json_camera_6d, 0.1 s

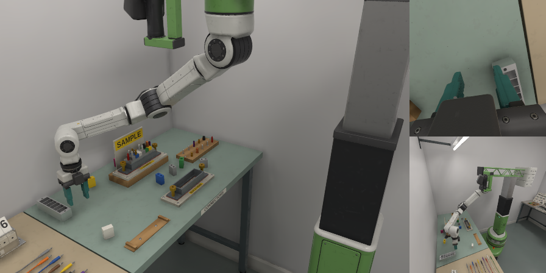R -457 221 1274, 1 90 43, -71 31 -64, 51. Base. Camera 1614, -1 -90 -43
{"arm": {"position": [-0.457, 0.221, 1.274], "rotation": [0.707, 0.292, -0.644, -0.707, 0.310, -0.635], "gripper": 0.051}, "base": [0.000, 0.000, 0.000]}

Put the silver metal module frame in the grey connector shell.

{"arm": {"position": [-0.503, 0.229, 1.268], "rotation": [0.798, 0.255, -0.545, -0.602, 0.342, -0.722], "gripper": 0.051}, "base": [0.000, 0.000, 0.000]}
